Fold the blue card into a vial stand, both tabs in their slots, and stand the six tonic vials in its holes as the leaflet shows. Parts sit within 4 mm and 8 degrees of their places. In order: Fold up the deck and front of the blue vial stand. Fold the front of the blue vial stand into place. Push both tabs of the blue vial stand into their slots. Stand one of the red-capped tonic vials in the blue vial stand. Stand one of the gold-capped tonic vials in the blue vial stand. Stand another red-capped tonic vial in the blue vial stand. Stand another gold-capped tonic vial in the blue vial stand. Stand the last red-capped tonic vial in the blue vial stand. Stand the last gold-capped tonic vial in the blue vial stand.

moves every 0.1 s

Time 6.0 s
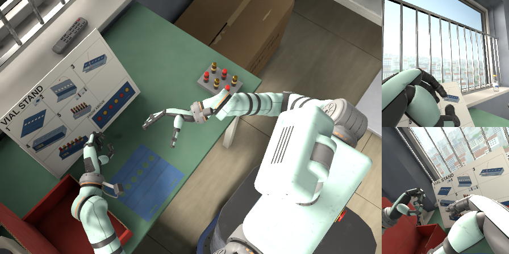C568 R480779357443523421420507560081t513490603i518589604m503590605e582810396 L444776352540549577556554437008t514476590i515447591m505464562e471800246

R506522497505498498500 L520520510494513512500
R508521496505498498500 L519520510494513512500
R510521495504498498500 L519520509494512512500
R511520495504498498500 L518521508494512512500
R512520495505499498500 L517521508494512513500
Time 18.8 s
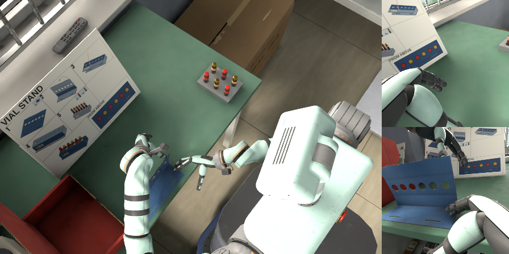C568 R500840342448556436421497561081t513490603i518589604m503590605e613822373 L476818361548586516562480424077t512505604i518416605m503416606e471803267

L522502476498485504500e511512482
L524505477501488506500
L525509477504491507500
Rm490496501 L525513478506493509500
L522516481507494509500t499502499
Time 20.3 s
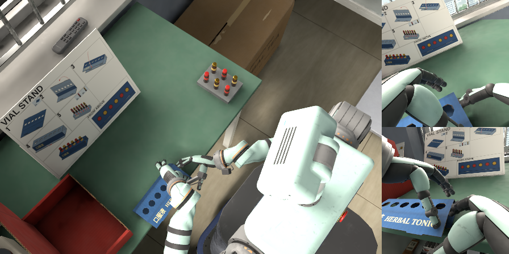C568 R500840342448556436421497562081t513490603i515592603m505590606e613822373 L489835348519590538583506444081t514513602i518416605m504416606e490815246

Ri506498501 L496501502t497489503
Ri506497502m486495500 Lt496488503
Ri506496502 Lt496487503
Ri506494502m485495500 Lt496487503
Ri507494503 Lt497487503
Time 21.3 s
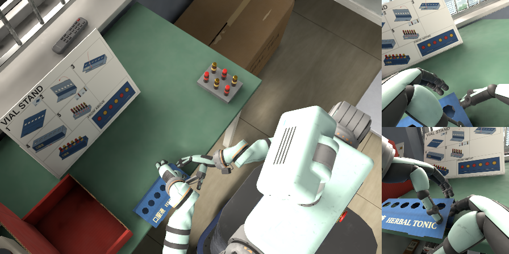C568 R500840342448556436421497562081t513490603i516592603m505589605e613822373 L488835348520590538583505444065t515504604i518427606m504426606e489814246

Lt498493501i500502500m500501500
Ri509491503 Lt498489502i500506500m500504500
Ri509491503m481496500 Lt498485501i500509499m500505499
Lt498484501
Ri510492503 Lt498483501i500505500m500503500
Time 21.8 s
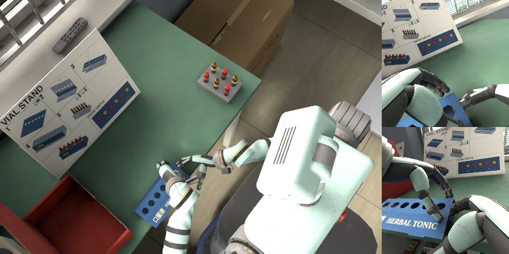C568 R500841342448556436421498562081t513490603i516590604m506589605e613822373 L488835348520590538583505444057t515502605i518434605m504430605e489814246

Ri510491503m480497499 Lt498484500i500503500m500503500
Lt498484500
Rm480497499 Lt498484500
Lt497493499i500493500m500496500
Ri510490503m480498499 Lt496493499
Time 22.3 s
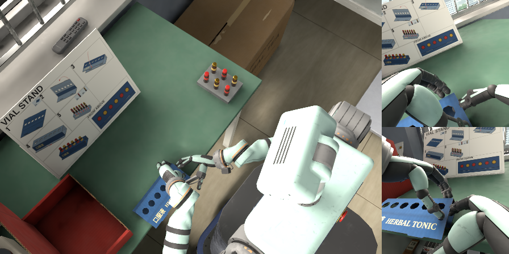C568 R500841342448556435421498562081t513489603i517590604m507589605e613822373 L488835348520590538583505444052t516498605i518435605m504432605e489814246

Lt496492499
Rm478498499 Lt495490500
L498502501t495490500
Rm480495500 L499502500t495490500
Ri508495501
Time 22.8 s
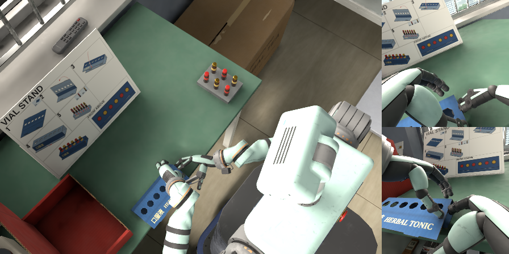C568 R500841342448556436421498562081t513489603i519586605m507591605e613822373 L488835348520590538583505444054t515496604i518429605m504429605e490815246

Ri508496501 Lt495490500
Ri508497501m480494500 L499502500t494489499
Ri508498500 Lt494489499e498498499
hold
Rm480493500
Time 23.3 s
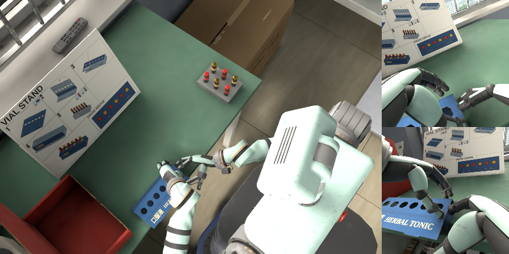C568 R500841342448556436421498562081t513489603i519587605m507591605e613822373 L489835348520590538583505444052t514493604i518429605m504429605e489814246

Ri507498501m480493501 Lt494490500
Rm479493500
Ri507499500 L498499500t493495500i500494500m500495500
Rm480492500 L499494500t493503500i500489500m500489500
Ri507498500m481492501 L499490501499501499500t492509500i500488500m500488500
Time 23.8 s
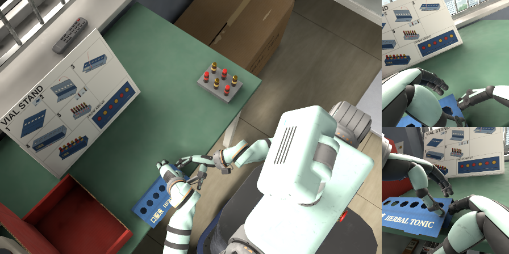C568 R500841342448556436421498562081t513489603i519587605m506591605e613822373 L489834348520590538583505445055t513492605i518424605m504424605e489814246

Ri506499500m481491501 L498488501498503498500t492511499i500492500
Ri505501500 L496485503496506496500t493513498
Ri504503499m482491500 L493482505494508494500t495514497
Ri502504498 L490480507494508492500t498514497
Ri498502499m485492500 L488479511493507491500t500509498
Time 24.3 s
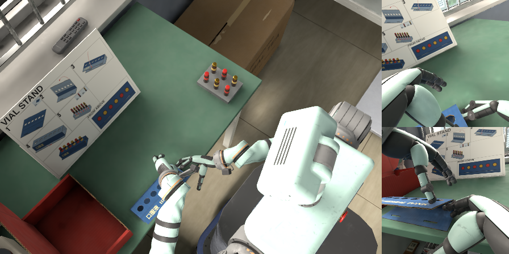C568 R500840342447556436421496561081t513489603i524586605m501590605e613822373 L487826349532590529577493436078t507506603i518416605m504416605e481810252

Ri495503499 L488480513493505492500t503504499
Ri495503499 L489484512495504494500t505498501
Ri496503499m487492500 L492489508497503496500t505496502
Rm487493500
Rm488493500 L499498501t502498501
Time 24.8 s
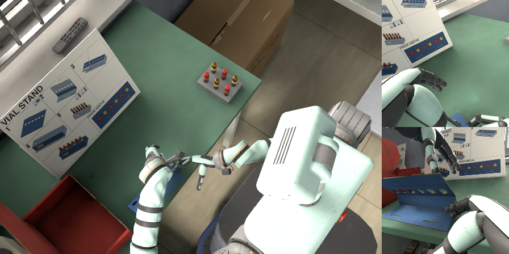C568 R500840342447556436421496561081t513489603i518589604m501589605e613822373 L482819354543588519571480432078t512507604i518416605m504416605e472803261

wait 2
Rm489493501
hold
Rm489494501 L500500500
Rm490494501
hold
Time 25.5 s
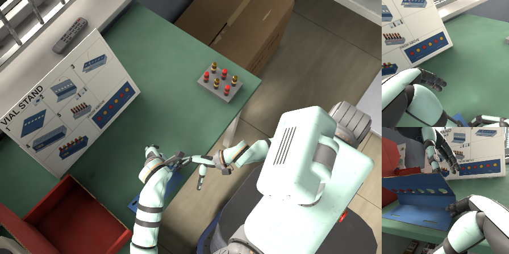C568 R500840342447556436421496561081t513489603i518589604m502589605e613822373 L482819354543588519571480432077t513506605i518416605m504416605e472803261

Rm490494501
Rm491494501
R501506499498501495500 L500499501
R500502498498503494500 L498497502500501500500
R499497497499506494500 L496495503500503500500
R499495494500505495500m492495500 L498496501500503500500
R499495492500503497500e495503490
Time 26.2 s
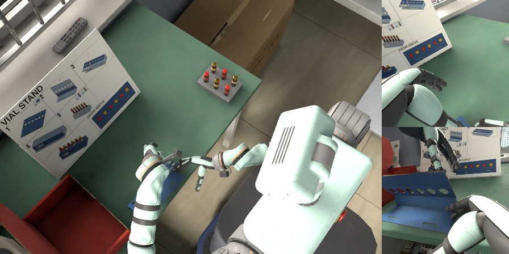C568 R499838341446559440425499566081t513489603i518589604m497588606e613824366 L481818355544588517569480430077t513506605i518416605m504416605e471802262

R499498491500501497500m498497500e494502493
R498500492500500497500e493502493
R498504495m501499500e496501496
R499507497500500499500m502500500e498500499
R500510498m502501501e500500501
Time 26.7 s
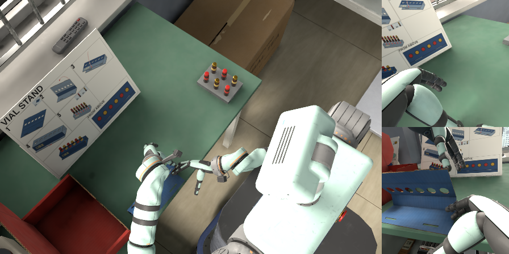C568 R499839338447561442426499567081t513489603i518589604m499587605e611824363 L481818355544588517569480430077t513506605i518416605m504416605e471802261

R501511499m500501501
Rm498501501 L500499500
R500506499
hold
hold
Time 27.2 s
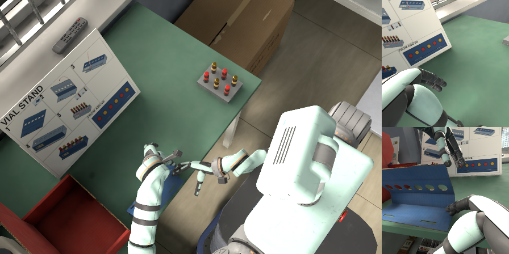C568 R499840338446561442426498567081t513489603i518589604m506590605e611824363 L481818355544588517569480430077t513506605i518416605m504416605e471802262

R499501499m493499501 L498500498499500499500
R499496499 L496501497
R499493499m493498501 L496501497499501499500
R500491499 L496500497499501498500
R501490498m497499500 L497499497498500498500
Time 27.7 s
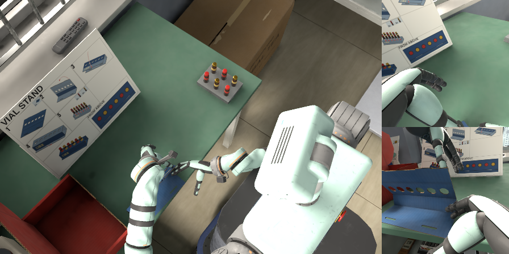C568 R498838337447562441425500567081t513489603i518589604m499588606e610825363 L479819353546587515568476430077t513506605i518416605m504416605e470802260

R502491496m503501499 L498500496
R501495493m505501499
R500498490500499500500 L500499499500501500500
R500502493m502501500
R501506497
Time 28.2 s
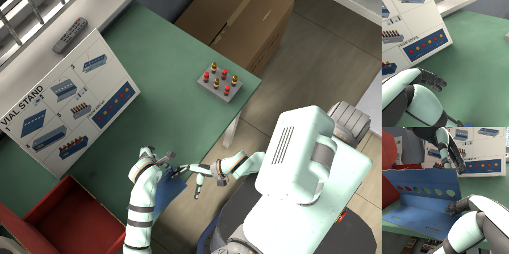C568 R498837334448562441425500566081t513489603i518589604m503590605e610825361 L478819353547587514567475430077t513506605i518416605m504416605e469801260

R501508499
R501508500
R501508500
R501508499
R501506499
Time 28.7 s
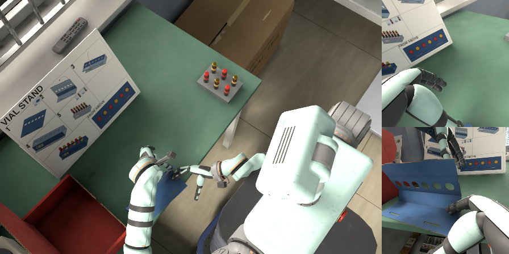C568 R499841334447561441425499566081t513489603i518589604m507591605e611825360 L478819353547587514567476430077t513506605i518416605m504416605e469801260

Rm497499501
R500504499m495498501
Rm494498501
R499503499 L500499501
R497503502m493497501 L495499507499502499500
R496503504m492497501 L490500514499503498500
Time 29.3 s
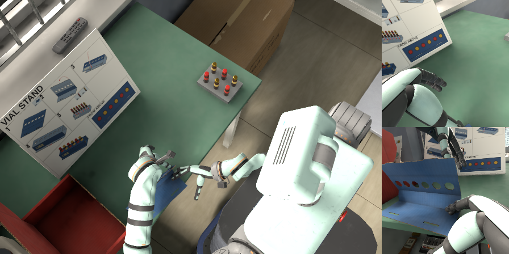C568 R498841334447561442425498566081t513489603i518589604m507589605e611825360 L477819354548587513566475429077t513506605i518416605m504416605e469800261

R495504506 L488500518499504498500
R494504507m492500501e492499511 L489500518499504499500
R494504507m491503501 L489499517498504499500
R495504507m490502501 L489499517498504499500
R496504507m490503500 L489499517499504499500
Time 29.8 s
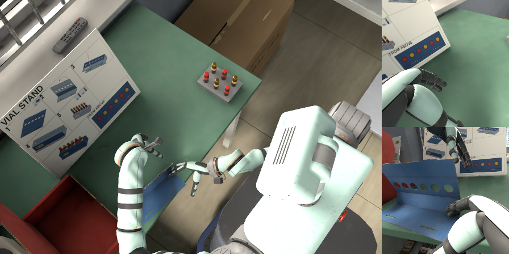C568 R495840337447561441425498566081t513489603i518589604m507586606e608824364 L471820363551586506559470425077t513506605i518416605m504416605e467797271

R495505507m491504500 L490499515500504499500
R495505507m490503500 L494499508
R495505507m490505499
Rm489502499 L501499500
Rm489505499
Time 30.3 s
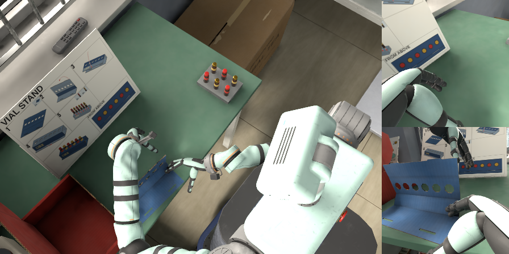C568 R493840340447561441425498566081t513489603i518589604m506587606e605824367 L468820367552585504556469423077t513506605i518416605m504416605e466795276

R500505502m488505499
Rm488506499
Rm487506499
R497505504
R495505506m486507498
R496503505
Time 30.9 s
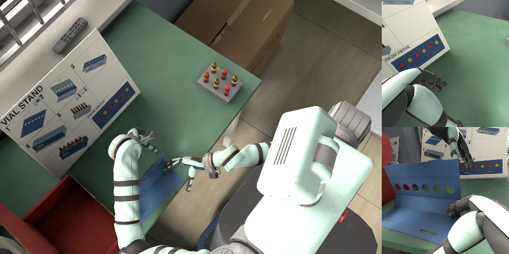C568 R491840341447561441425497566081t513489603i518589604m504587605e604824368 L468820367552585504556470423077t513506605i518416605m504416605e466795276

R498500503m487508498
R500497501
R502495499 L500498500
R503493498m492499500
R504491497m496497500
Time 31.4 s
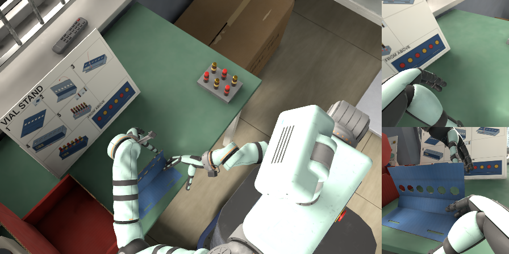C568 R492837341448562441425499566081t513489603i518589604m492595604e604824367 L468820367552585504556469423077t513506605i518416605m504416605e466795276

R506493492499502500500m500496501
R509497487500504500500m508496501
R510498485500505500500m509497501e508502477
R509498486500505500500m508498501
R506499491m506499501
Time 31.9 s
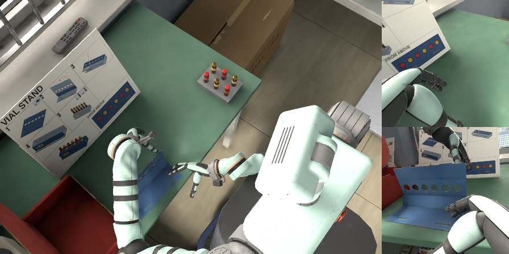C568 R496836335444562445430500571081t513490603i518589604m501590605e608825357 L468820367552585504556469423077t513506605i518416605m504416605e466795275

hold
Rm502499500
hold
hold
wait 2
R501500499
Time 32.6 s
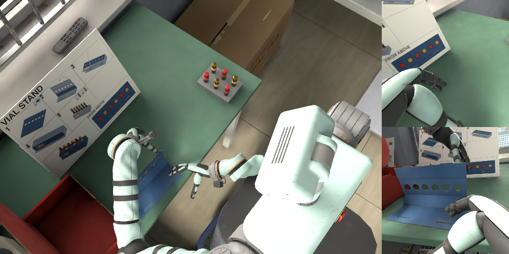C568 R496836335444562445430500571081t513489603i518589604m504589605e609825356 L468820367552585504556469423077t513506605i518416605m504416605e466795275

hold
hold
hold
R502501505500499500500
R503503509500498500500
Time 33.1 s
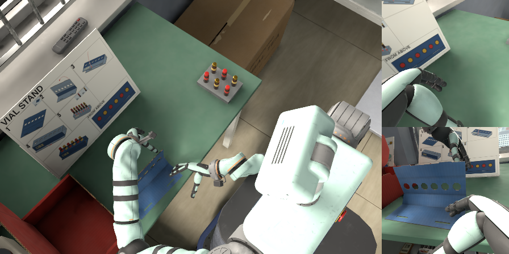C568 R496837336444562444429500570081t513489603i518589604m504589605e609825357 L468820367552585504556469423077t513506605i518416605m504416605e466795275

R503504509500498500500
R503505506500498500500
R502505503
R501506500
R500506499
